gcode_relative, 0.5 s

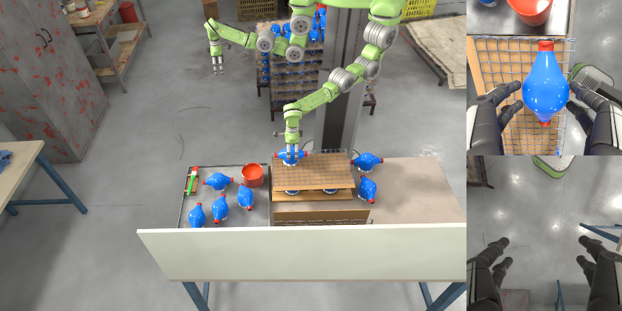R 261 -650 341, 0 0 -100, 84 55 0, 111, tips 19 -64 146, 18 64 147, -18 64 147, -18 -64 147. L 579 -11 190, 1 0 -100, -87 -49 -1, 76, tips 19 47 146, 18 -45 146, -18 -44 146, -18 46 147. Base. Camera 1606 471 1396, -52 -44 -73, -54 83 -12

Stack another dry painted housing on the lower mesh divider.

T1 G91 G1 X0.0 Y0.0 Z0.0 A0.0 B0.0 C0.0 S112.3
T2 G91 G1 X-11.0 Y63.4 Z52.9 A0.8 B-1.9 C-14.3 S112.4
T2 M100 (thumb) -1.0 14.5 0.1
T2 M100 (index) 0.0 -16.4 0.2
T2 M100 (middle) 0.0 -16.9 0.3
T2 M100 (ring) 0.0 15.3 0.1
